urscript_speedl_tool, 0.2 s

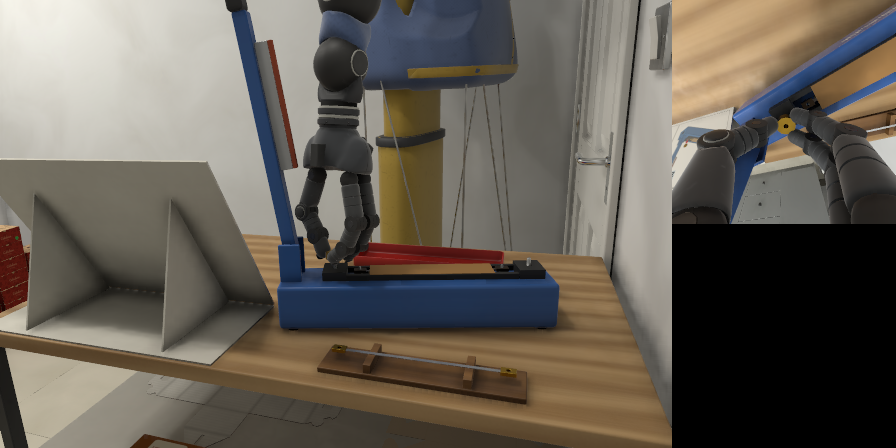R -15 241 739, -8 99 -10, 77 0 -64, 13, tips 0 -19 176, 15 17 178, -15 16 178. Base. Camera 356, -1 27 96, 100 4 0

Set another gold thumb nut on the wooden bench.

speedl(in_tool([0.027, -0.006, -0.050, 0.00, 0.01, -0.07]), a=5)
rq_move(255)
set_thumb([0.000, 0.000, 0.000])
set_index([0.000, 0.000, 0.000])
set_middle([0.000, 0.000, 0.000])
set_base([0.000, 0.000, 0.00])
